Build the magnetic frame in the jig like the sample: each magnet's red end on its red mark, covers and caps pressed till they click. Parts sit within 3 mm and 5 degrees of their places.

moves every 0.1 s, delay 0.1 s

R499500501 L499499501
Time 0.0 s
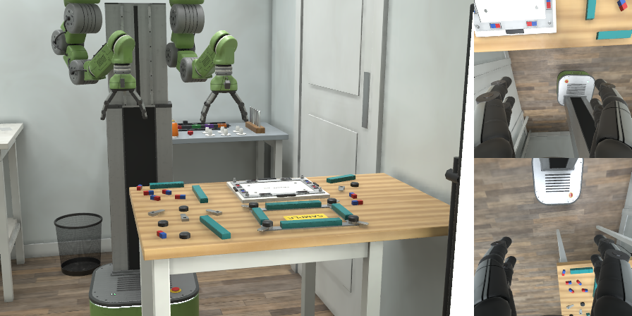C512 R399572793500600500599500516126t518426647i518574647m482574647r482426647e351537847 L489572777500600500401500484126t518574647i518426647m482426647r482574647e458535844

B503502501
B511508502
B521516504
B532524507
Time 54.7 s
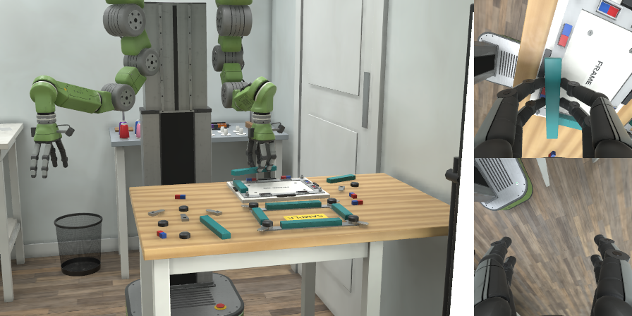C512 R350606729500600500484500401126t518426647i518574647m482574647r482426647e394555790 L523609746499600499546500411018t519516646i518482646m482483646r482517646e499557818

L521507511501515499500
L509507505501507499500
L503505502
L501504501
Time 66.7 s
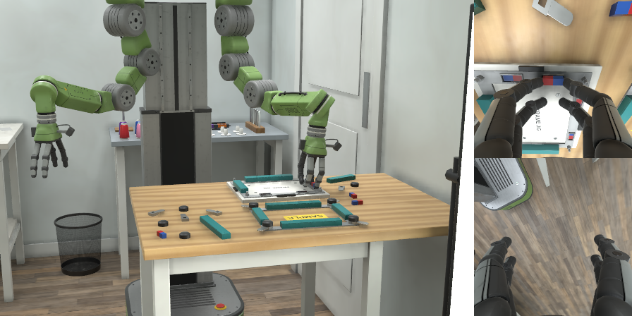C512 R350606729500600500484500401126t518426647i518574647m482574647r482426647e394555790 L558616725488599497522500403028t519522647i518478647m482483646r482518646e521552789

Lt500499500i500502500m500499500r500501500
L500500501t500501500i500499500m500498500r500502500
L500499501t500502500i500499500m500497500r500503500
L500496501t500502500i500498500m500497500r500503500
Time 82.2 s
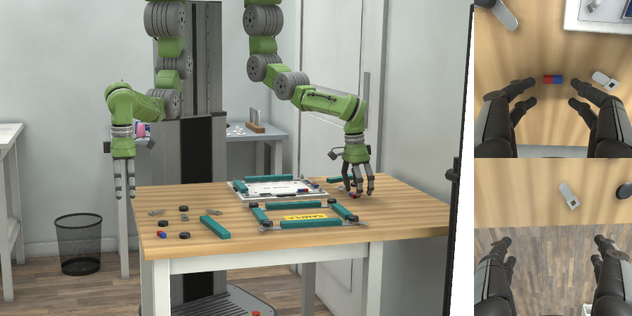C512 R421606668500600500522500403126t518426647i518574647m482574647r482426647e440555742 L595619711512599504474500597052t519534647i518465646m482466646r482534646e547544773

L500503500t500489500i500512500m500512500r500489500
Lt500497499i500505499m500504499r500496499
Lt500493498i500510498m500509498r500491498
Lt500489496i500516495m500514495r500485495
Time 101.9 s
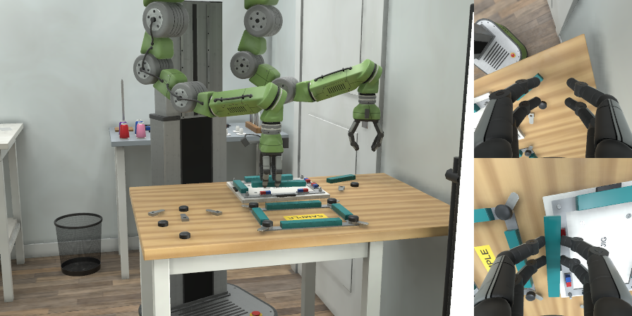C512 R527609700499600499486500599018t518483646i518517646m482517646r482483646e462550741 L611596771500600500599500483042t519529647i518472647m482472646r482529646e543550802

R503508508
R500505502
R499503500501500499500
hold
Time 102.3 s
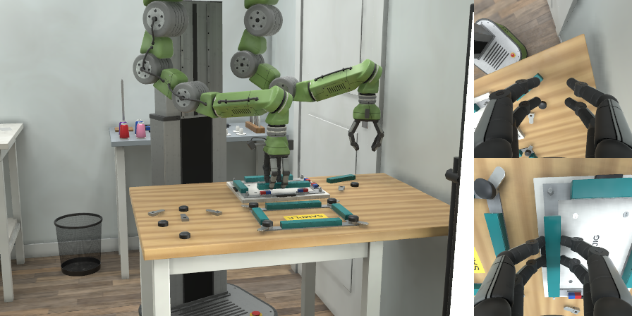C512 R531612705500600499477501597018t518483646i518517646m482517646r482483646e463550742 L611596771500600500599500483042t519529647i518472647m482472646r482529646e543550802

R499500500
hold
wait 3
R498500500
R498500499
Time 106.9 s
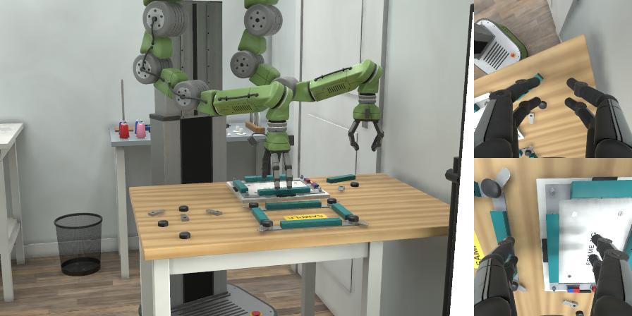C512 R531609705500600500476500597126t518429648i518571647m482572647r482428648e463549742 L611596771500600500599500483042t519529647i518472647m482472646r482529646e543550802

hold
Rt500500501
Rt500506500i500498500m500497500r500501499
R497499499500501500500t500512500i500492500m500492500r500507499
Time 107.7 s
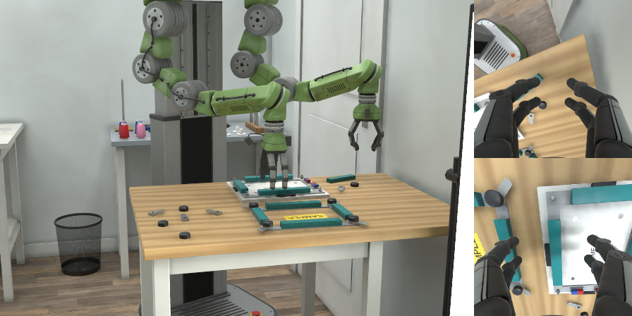C512 R528609702500600500482500598106t518439647i518561647m482560647r482438647e462549742 L611596771500600500599500483042t519529647i518472647m482472646r482529646e543550802

R471499479499516500500t500504500i500489500m500488500r500511500
R469500477500517500500t500505500i500489500m500488500r500511500
R469500477500517500500t500506499i500489497m500488494r500511497
R470500478500517501500t500508500i500489493m500488490r500511493
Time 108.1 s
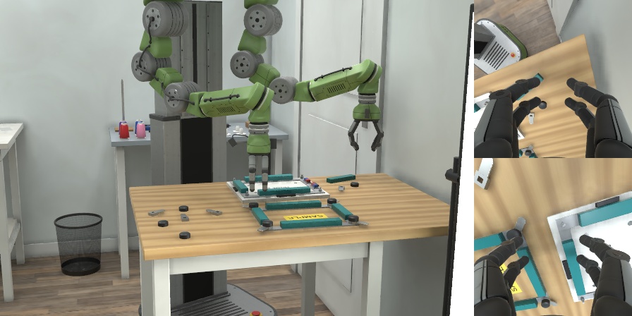C512 R515609693501600500506500600087t518446647i518549647m482547647r482451647e456550742 L611596771500600500599500483042t519529647i518472647m482472646r482529646e543550802

R470499478500517501500t500508500i500488488m500488485r500512488
R469500478500517500500t500509497i500488487m500489489r500512487
R469500478500517500500t500509493i500489490m500489493r500511490
R470499478499517501500t500509490i500490495m500497498r500510495
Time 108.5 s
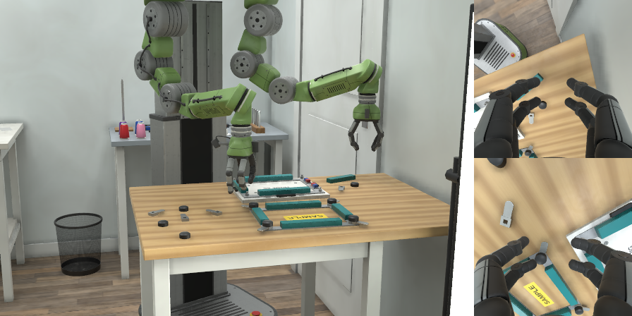C512 R503609683501600500532499595060t518457645i518532634m482531632r482467634e453551742 L611596771500600500599500483042t519529647i518472647m482472646r482529646e543550802

R470500477499517501500t500511487i500498498m500497499r500503498e497498495
R470502478500517501500t500511490i500496499m500497499r500504499e497499494
R471505478500516500500t500509494m500497500e497501493
R475512482499514500500t500507498e498504494
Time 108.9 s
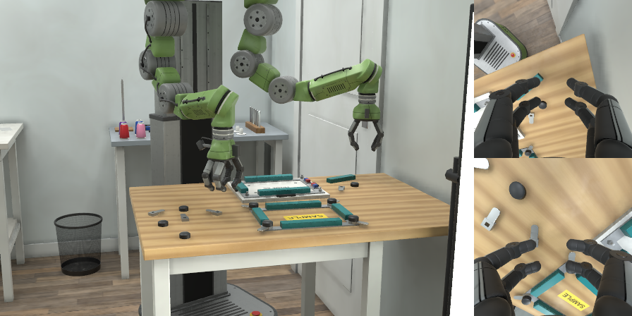C512 R490610673500600500555500584040t518470632i518527631m482526630r482474631e451551740 L611596771500600500599500483042t519529647i518472647m482472646r482529646e543550802

R481518486499511501500t500498503i500494498m500494498r500506498
R488522491500507501500t500493502i500499500m500499500r500501500
R494523496t500499499
R497519500t500505498i500502501m500502501
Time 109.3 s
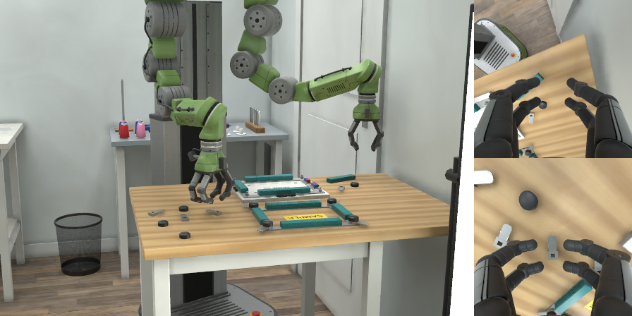C512 R483618667500600501566500575038t518469633i518523630m482523630r482477630e450553737 L611596771500600500599500483042t519529647i518472647m482472646r482529646e543550802

R499513501t500507498
R500507501499500500500
hold
hold
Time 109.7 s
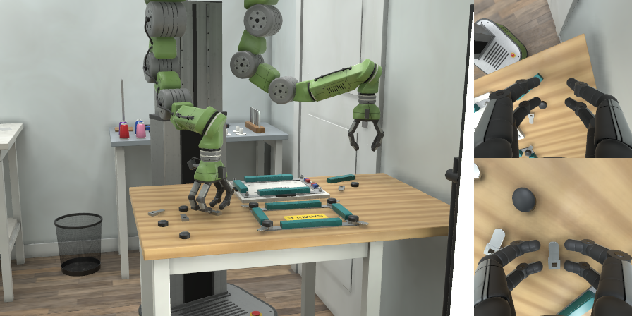C512 R483623667499600500566500575033t518475631i518524630m482524631r482476630e450555737 L611596771500600500599500483042t519529647i518472647m482472646r482529646e543550802

hold
R502504499t500505500i500495500m500495500r500505500
R504508498500499500500
R502506499i500495500m500495500
R500503500t500503500i500495500m500495500r500505500
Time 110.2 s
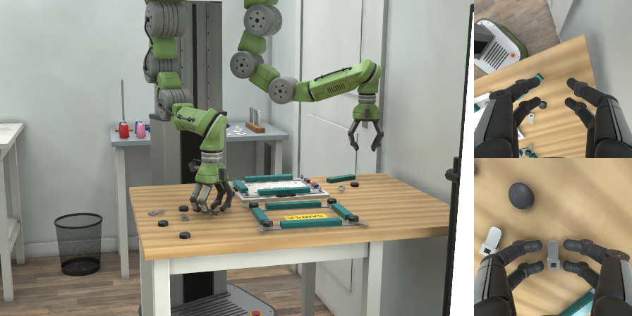C512 R484625667499600500566500575026t518479631i518521630m482521631r482479630e451556736 L611596771500600500599500483042t519529647i518472647m482472646r482529646e543550802

Ri500495500m500495500r500505500
Rt500502500i500495500m500495500
Rt500503500i500495500m500498500r500502500
Rt500504500i500495500m500501500r500499500
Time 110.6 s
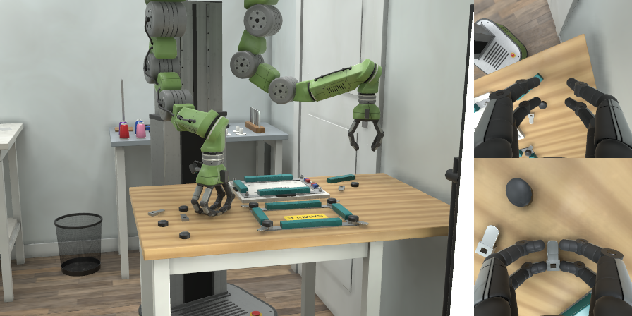C512 R484625666499600500565500576018t518482631i518516630m482517630r482483630e451556736 L611596771500600500599500483042t519529647i518472647m482472646r482529646e543550802

Rt500504500i500495500
Rt500499500i500499500m500499500r500501500
Rt500502498i500495497m500493497r500507497
Rt500505496i500490494m500489495r500511495
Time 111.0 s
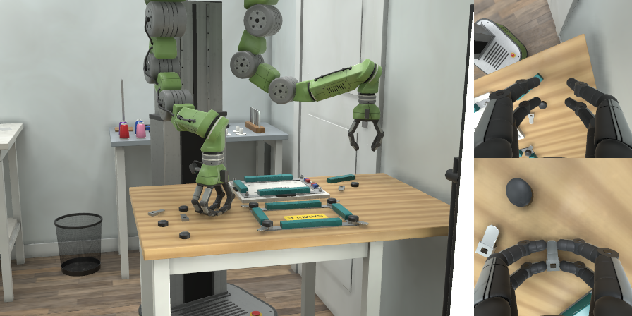C512 R484625666499600500566500576013t518484631i518513631m482517631r482482631e451556736 L611596771500600500599500483042t519529647i518472647m482472646r482529646e543550802

Rt500508496i500488493m500487494r500513494
Rt500507496
R499496501i500490495m500489495
R499492501t500506497
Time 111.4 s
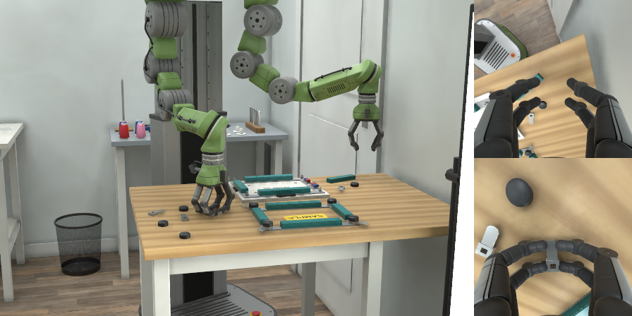C512 R484626666499600500566500576010t518485629i518511629m482515630r482484630e451556736 L611596771500600500599500483042t519529647i518472647m482472646r482529646e543550802

R501486502500497499500
R502481505500493500500
R507478510500484500500
R511480516500474500500
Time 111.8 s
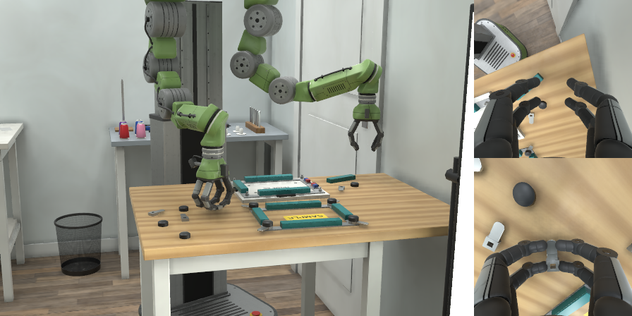C512 R484620667500600500562500579010t518485630i518511630m482515630r482484630e451554737 L611596771500600500599500483042t519529647i518472647m482472646r482529646e543550802

R515484520500465500500
R517489523500460500500
R518494524500458500500
R517498525501458500500
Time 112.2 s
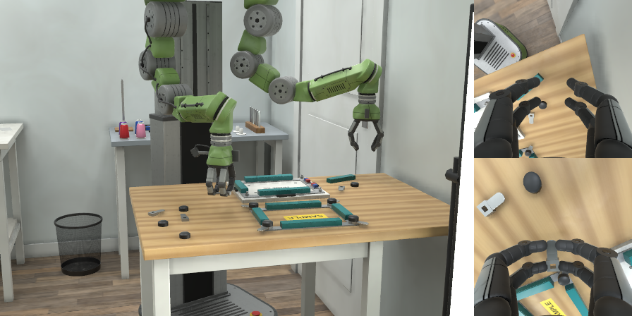C512 R491613675499600499518501598010t518485630i518511630m482515630r482484630e450551741 L611596771500600500599500483042t519529647i518472647m482472646r482529646e543550802

R517499525501458499500
R517500525501458499500e498494508
R517500524500459500500e499493507 Le500499500
R517501523500460500500
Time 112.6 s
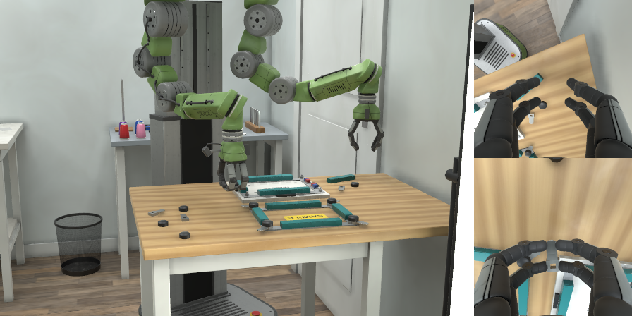C512 R498613685500600500464500593010t518485630i518511630m482515630r482484630e449550745 L611596771500600500599500483042t519529647i518472647m482472646r482529646e543550802

R514504520500466499500
R510506516501474499500
R506507509501485500500
R502507503500493500500
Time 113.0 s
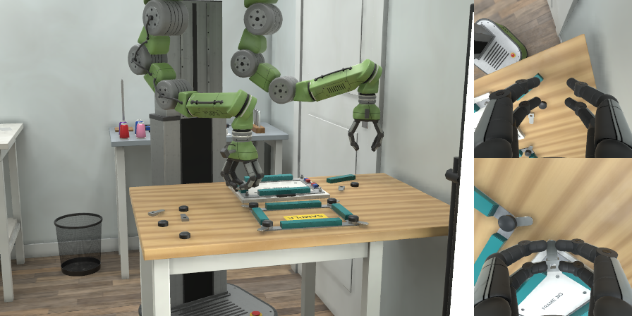C512 R505614695500600500418500557010t518485630i518511630m482515630r482484630e449548748 L611596771500600500599500483042t519529647i518472647m482472646r482529646e543550802

R499506501500498499500
R499504501
hold
hold
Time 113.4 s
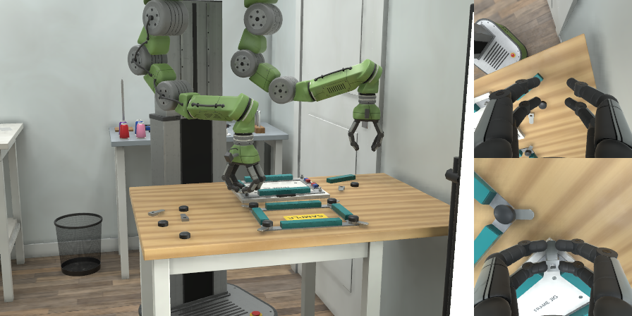C512 R506617695500600500415500552010t518485630i518511630m482515630r482484630e449549748 L611596771500600500599500483042t519529647i518472647m482472646r482529646e543550802

hold
R500502501500502501500
R500504502499504501500
R500506502
R500508502
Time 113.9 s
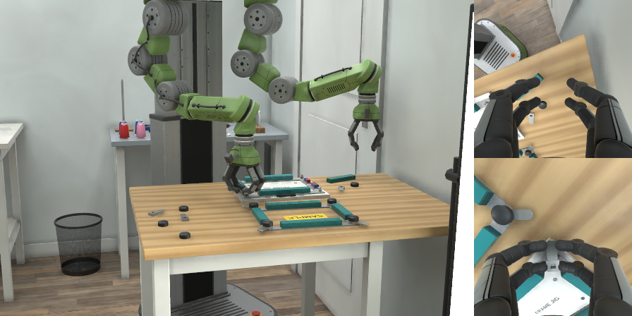C512 R506618696499600500416500554010t518485630i518511630m482515630r482484630e449550747 L611596771500600500599500483042t519529647i518472647m482472646r482529646e543550802

R500508501500501500500
R499507501
R498508501
R498508501
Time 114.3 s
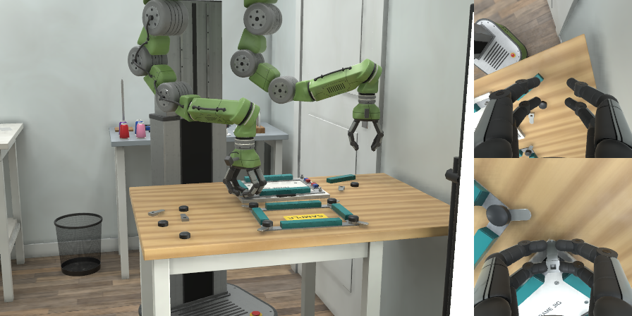C512 R506620696500600499417500556010t518485629i518511630m482515629r482485629e449551747 L611596771500600500599500483042t519529647i518472647m482472646r482529646e543550802

hold
hold
hold
R498502502
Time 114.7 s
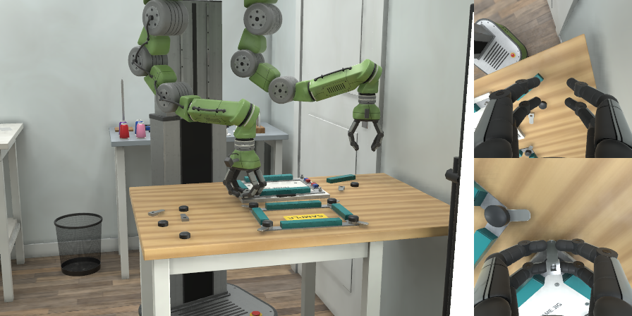C512 R506621696500600499417500556010t518485630i518511630m482515629r482485629e449551747 L611596771500600500599500483042t519529647i518472647m482472646r482529646e543550802

R499498502
R499495501
R499493501
R499493501
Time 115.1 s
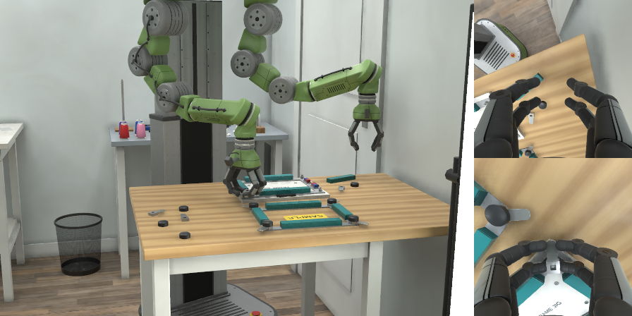C512 R506620696499600499417500556010t518485630i518511630m482515630r482485630e449551747 L611596771500600500599500483042t519529647i518472647m482472646r482529646e543550802

R498495501
hold
hold
hold
